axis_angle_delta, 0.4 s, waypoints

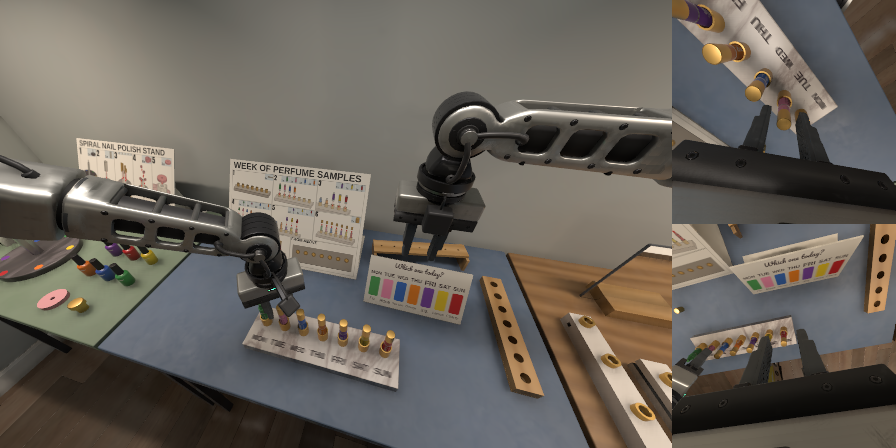R 368 -200 260, 0 0 -100, -38 -92 0, 32. L 388 64 103, 0 0 -100, -22 98 0, 32. Base. Camera 124 -13 547, 76 -12 -64, -16 -99 0

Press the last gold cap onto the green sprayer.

right position: 0.0 0.0 0.0; rotation: -0.71 0.62 0.33 0.3
left position: 0.0 0.0 2.0; rotation: 0.56 0.50 0.66 0.3
base: 0.0 0.0 0.0
